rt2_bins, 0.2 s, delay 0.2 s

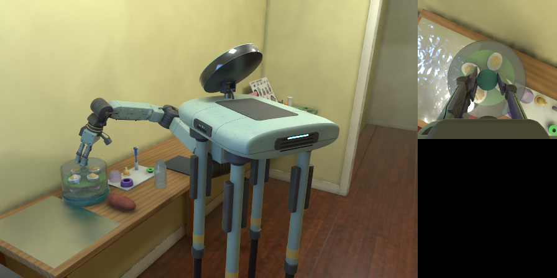R 511 488 179, 24 33 -91, 82 -57 1, 40. Base. Camera -940 686 755, 83 -46 -33, -48 -88 3

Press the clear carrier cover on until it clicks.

0 128 128 123 128 128 128 191 128 128 128
